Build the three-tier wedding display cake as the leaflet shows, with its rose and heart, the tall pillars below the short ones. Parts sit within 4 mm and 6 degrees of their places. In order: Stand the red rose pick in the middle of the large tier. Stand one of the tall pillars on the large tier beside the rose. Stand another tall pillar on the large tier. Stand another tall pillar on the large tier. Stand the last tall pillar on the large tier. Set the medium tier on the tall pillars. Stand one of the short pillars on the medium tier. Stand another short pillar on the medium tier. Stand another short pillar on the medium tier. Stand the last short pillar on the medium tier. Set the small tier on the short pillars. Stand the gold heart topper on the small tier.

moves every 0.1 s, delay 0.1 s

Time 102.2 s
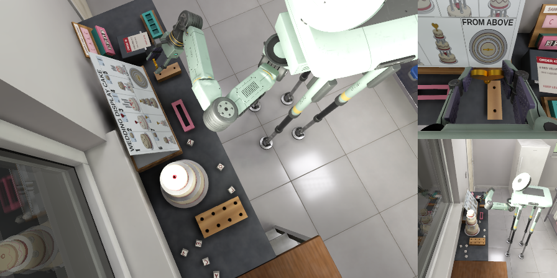C578 R443774382438573471458499591052e509730314

R510463456
R510464455
R511465453
R511466453
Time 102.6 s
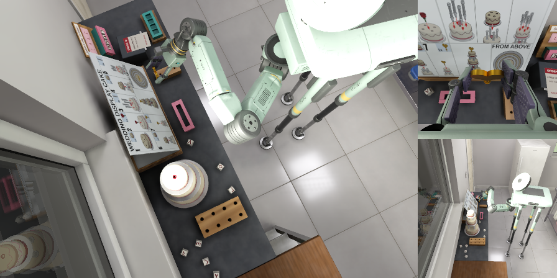C578 R447758364438573471458499591052e526729302

R511466453
R510466453e532508487
R511466452e530509489
R511467452
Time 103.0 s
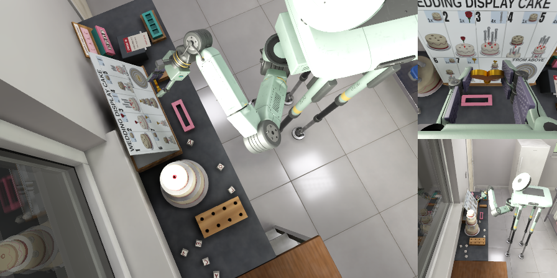C578 R451744345438573471458499591052e542731296

R511469453
R511468452
R511468451
R511469451
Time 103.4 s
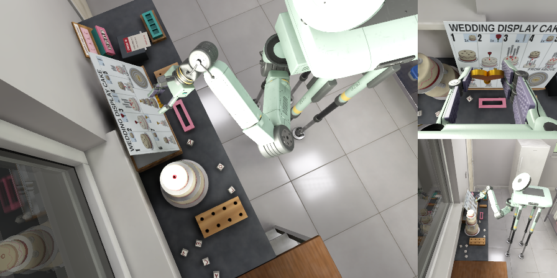C578 R456730325438573471458499591052e553733293

R511471451
R512470450
R512470450
R512471450e507496501
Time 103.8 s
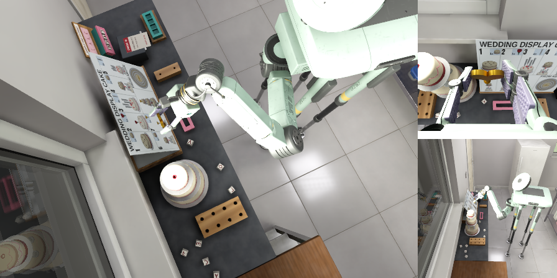C578 R461718304438573472458499591052e560733292

R511473451
R511475449
R512477446
R513484447
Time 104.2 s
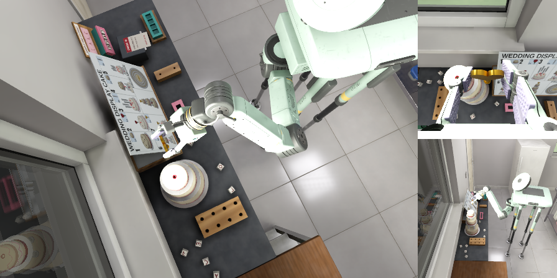C578 R466706283438573472458499591052e562730293

R510504458
R506522471
R502525486
R501518495
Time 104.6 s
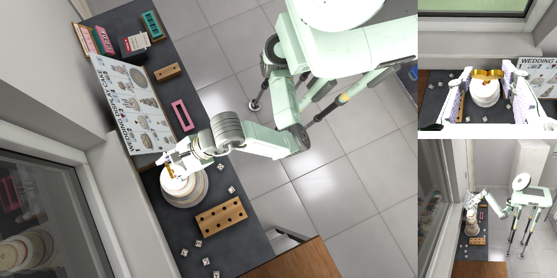C578 R470706265438573471458500591052e565732293

R500508500
R500503501
hold
hold
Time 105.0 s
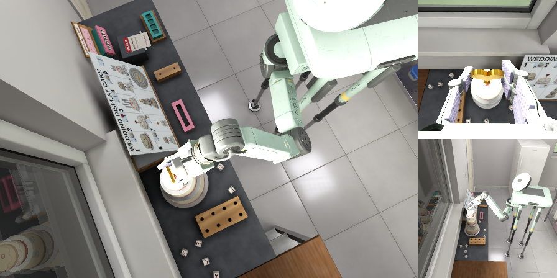C578 R470711264438573471457500590052e567735292

R500503500
R500508500500501500500
R500515500
R500519500e504516496
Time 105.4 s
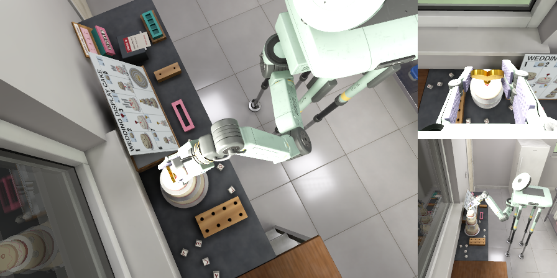C578 R470712264438573471458500591052e567736291

R500520500e504517496
R500518500e505514497
R501511500e503509498
hold
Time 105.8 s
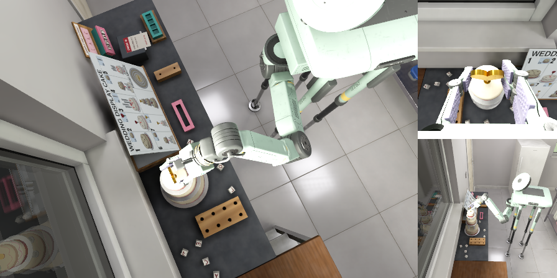C578 R470720264437572471458500591052e569743290

R500501500
hold
R499501500500500500511
hold
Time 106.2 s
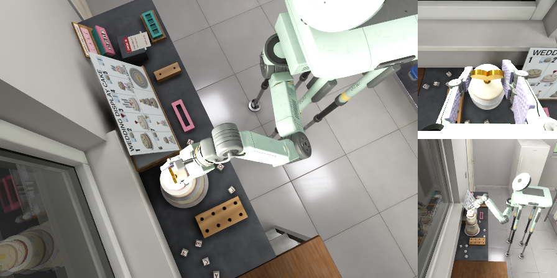C578 R470721264437572471458500591052e569744289

hold
hold
R502498501500500500511
R511489505
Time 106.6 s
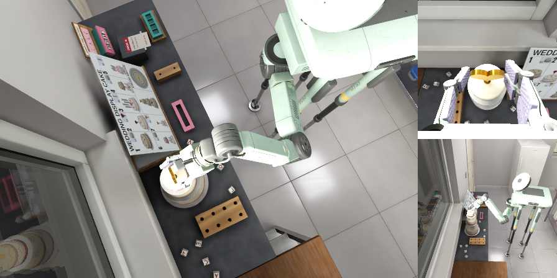C578 R470721264437572471458500591063e569744289

R522479510500500500519
R534472516e523481507
R541472519e533478511
R541476518e536478513
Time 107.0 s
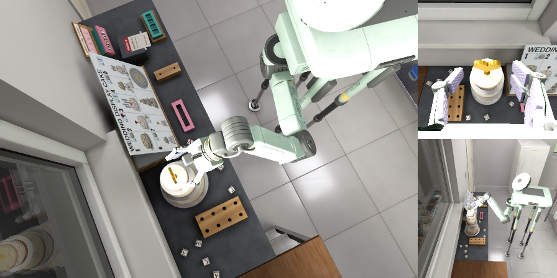C578 R478714268437572471458500591085e574740291

R534481515e533481514
R520489509e520488509
Re507494504
hold
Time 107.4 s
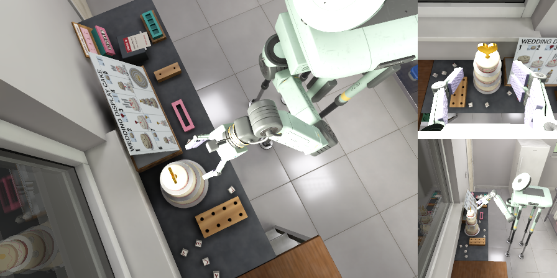C578 R492706274437572471458500591085e587732296

hold
hold
hold
hold
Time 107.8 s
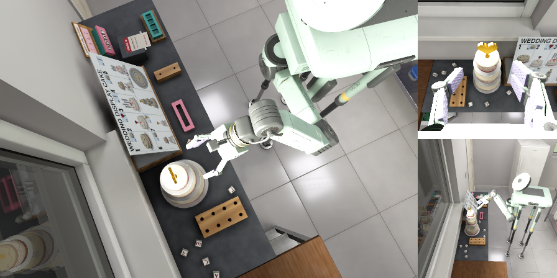C578 R492706274437572471458500591085e587732296

hold
hold
hold
hold
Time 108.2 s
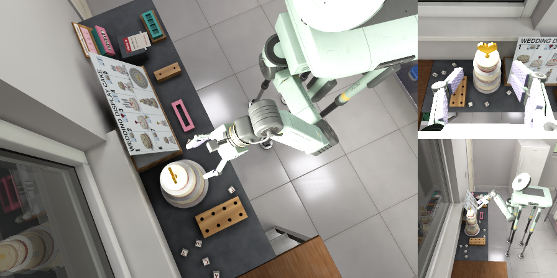C578 R492706274437572471458500591085e587732296

hold
hold
hold
hold
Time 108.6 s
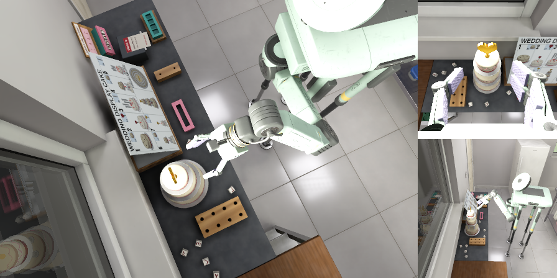C578 R492706274437572471458500591085e587732296

done
